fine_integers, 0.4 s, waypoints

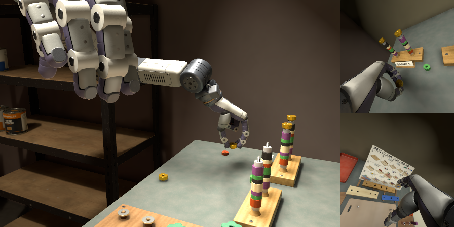R 633 53 356, 0 0 -100, 100 0 0, 96, tips 15 -12 123, 21 106 124, 4 106 125, -13 107 122, -28 104 102. L 368 651 73, 1 1 -100, -55 -84 -1, 18, tips 15 -31 124, 24 -64 125, 7 -64 125, -10 -41 57, -22 -41 51. Camera 870 -72 387, -70 67 -25, 69 72 0
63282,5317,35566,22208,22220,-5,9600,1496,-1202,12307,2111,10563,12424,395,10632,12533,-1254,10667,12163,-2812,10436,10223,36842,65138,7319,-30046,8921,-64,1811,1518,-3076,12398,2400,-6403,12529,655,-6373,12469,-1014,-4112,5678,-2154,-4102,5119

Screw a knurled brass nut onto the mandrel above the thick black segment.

63327,5321,35564,22212,22221,-4,9600,1492,-1200,12307,2112,10562,12425,393,10631,12533,-1256,10665,12164,-2814,10435,10224,43237,59613,12395,-30219,8398,-12,369,1617,-3876,12198,2327,-5955,12412,622,-5978,12344,-999,-4302,5588,-2146,-4189,5127
